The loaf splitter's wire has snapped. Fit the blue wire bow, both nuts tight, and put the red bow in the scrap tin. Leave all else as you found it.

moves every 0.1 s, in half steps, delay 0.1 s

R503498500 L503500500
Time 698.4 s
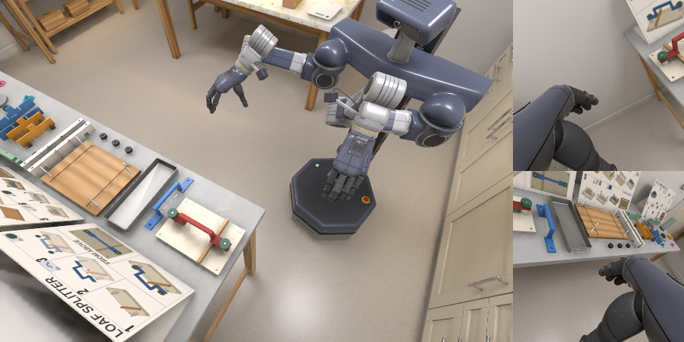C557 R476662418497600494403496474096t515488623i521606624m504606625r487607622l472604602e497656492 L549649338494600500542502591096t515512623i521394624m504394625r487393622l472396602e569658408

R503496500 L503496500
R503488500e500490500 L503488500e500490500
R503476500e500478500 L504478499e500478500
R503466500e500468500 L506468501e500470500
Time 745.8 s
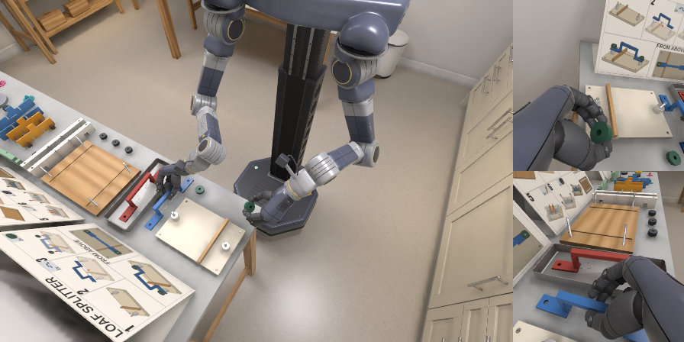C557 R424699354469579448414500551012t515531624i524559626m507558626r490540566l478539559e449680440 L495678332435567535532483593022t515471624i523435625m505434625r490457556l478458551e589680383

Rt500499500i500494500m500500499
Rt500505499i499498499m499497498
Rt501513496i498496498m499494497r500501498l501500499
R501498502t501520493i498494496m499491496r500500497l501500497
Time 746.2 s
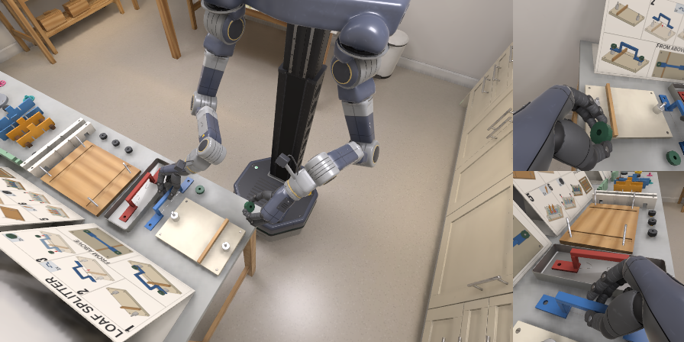C557 R424699354469579448414500551010t515532624i524557626m506557625r490540565l478539559e449680440 L495678332435567535532483593022t515471624i523435625m505434625r490457556l478458551e589680383

R500486503t502520494i498492497m499491496r500500497
R500470503i499491497m499490496r500500497l501500497
R500454500t501518494r500500497
R501444502r500500497l500501498e481486479
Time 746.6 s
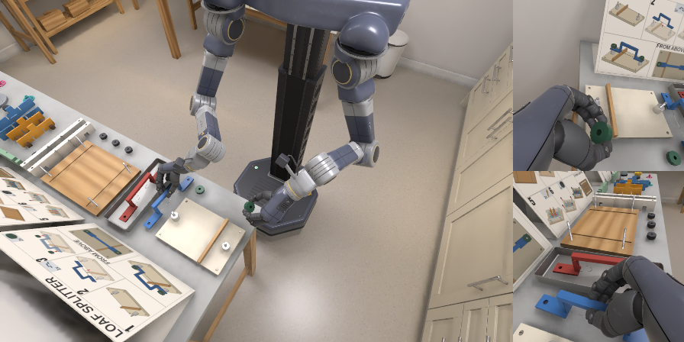C557 R424694354469579448414500551009t515533624i524557625m505557626r490540561l479539555e448679438 L495678332435567535532483593022t515471624i523435625m505434625r490457556l478458551e589680383

R500442503m500490495r500500497l500500498e480484478
R498444501e483484478 Lt501475491
R501454502r500501498l500501498e487486480
R501464502
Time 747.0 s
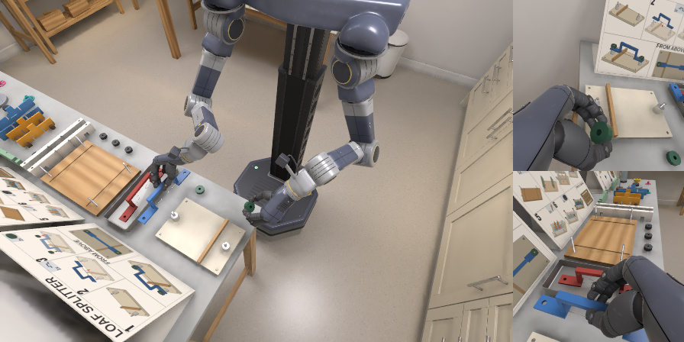C557 R424682354469579448414500551009t515533624i524557625m506557626r490540558l479540553e444676433 L495678332435567535532483593022t515471624i523435625m505434625r490457556l478458551e589680383

R501480502
R500494503r500501498l500501499
hold
hold
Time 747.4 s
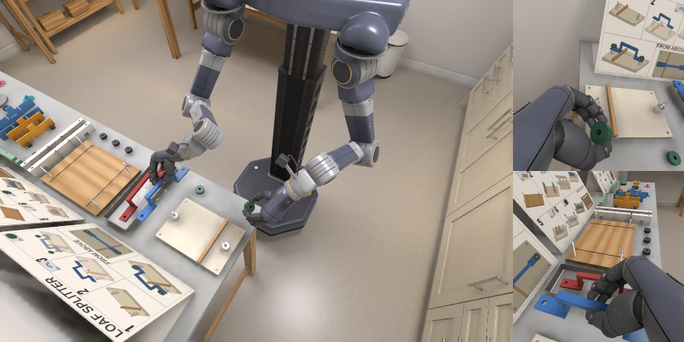C557 R424680354469579448414500551009t515533624i524557625m506557626r490541556l478541551e444675432 L495678332435567535532483593022t515471624i523435625m505434625r490457556l478458551e589680383

R504498499500494500500r499502499
R508496494500486500500
R513496490498478501500
R519496485498472501500
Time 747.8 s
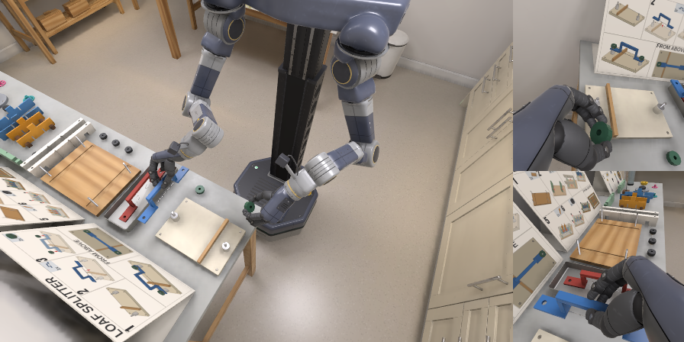C557 R425679352474579445409500542009t515533624i524557625m506557626r490543556l478542551e444676434 L495678332435567535532483593022t515471624i523435625m505434625r490457556l478458551e589680383

R519496482500468500500
R519494479501464502500
R521496481500464503500e492502519
R521498481498466501500e489502519
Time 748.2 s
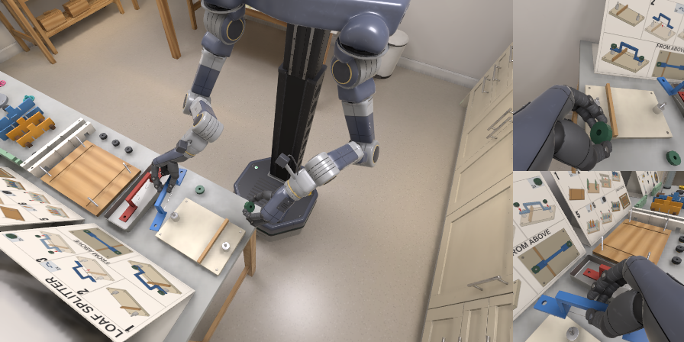C557 R430679347489579440401499517009t515533624i524557625m506557626r490543556l478542551e443677438 L495678332435567535532483593022t515471624i523435625m505434625r490457556l478458551e589680383

R519496479500466500500
R519496479500464500500
R519496479500464500500
R521498481500464500500
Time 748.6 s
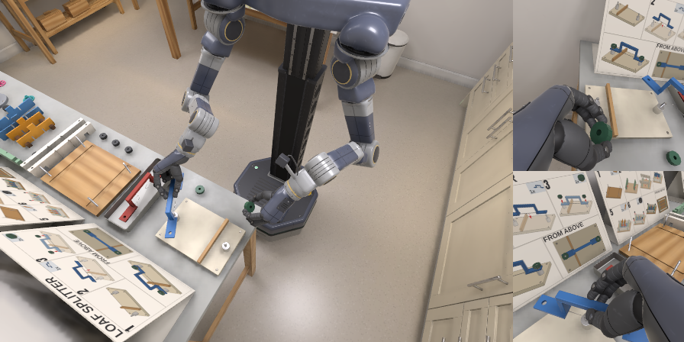C557 R435679341505580440401499490009t515533624i524557625m506557626r490543556l478542551e441677441 L495678332435567535532483593022t515471624i523435625m505434625r490457556l478458551e589680383

R519498479498464501500
R519498479498466501500
R521500478500466500500e481490505
R521500478500464500500
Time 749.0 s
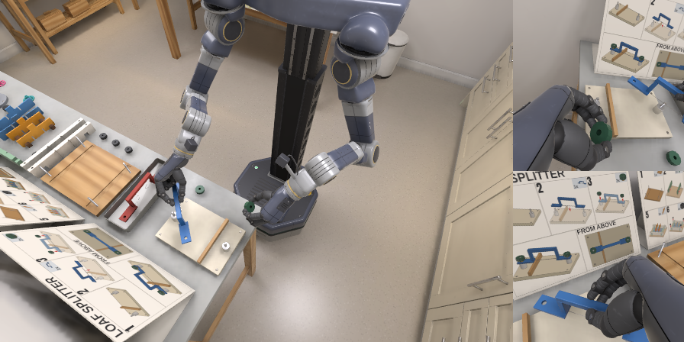C557 R441679336521580443407498464009t515533624i524557625m506557626r490543556l478542551e439676443 L495678332435567535532483593022t515471624i523435625m505434625r490457556l478458551e589680383

R518500478500464500500
R521500478500466500500
R521502478500466500500
R521502478498464501500
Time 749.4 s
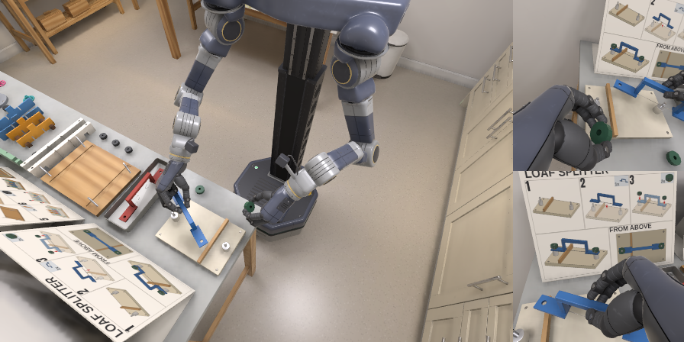C557 R446680331535580451420498440009t515533624i524557625m506557626r490543556l478542551e435674442 L495678332435567535532483593022t515471624i523435625m505434625r490457556l478458551e589680383

R520502477498464501500e470476488
R520502477500466500500
R519502479500466500500
R521502481500468500500
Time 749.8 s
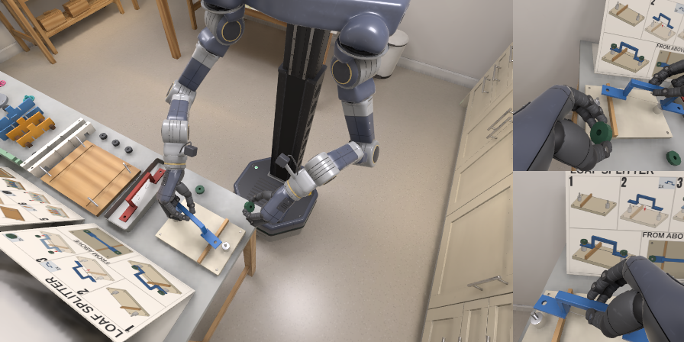C557 R450681326546580462439498421009t515533624i524557625m506557626r490543556l478542551e429668439 L494678332435567535532483593022t515471624i523435625m505434625r490457556l478458551e589680383

R516500485500476500500
R510498490500486500500
R505498496500494500500
hold
